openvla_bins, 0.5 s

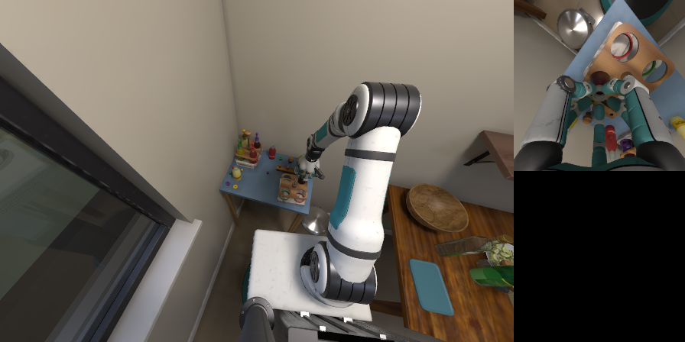R 261 20 941, 2 55 83, -87 -41 29, 27, tips 0 -22 145, 20 -7 145, 13 17 145, -13 17 145, -20 -7 145. Base. Camera 945, 0 -55 -83

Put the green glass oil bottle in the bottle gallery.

136 79 143 128 131 136 58 128 126 129 131 127 129 130 131 129 126 130 129 125 127 129 128 128 128
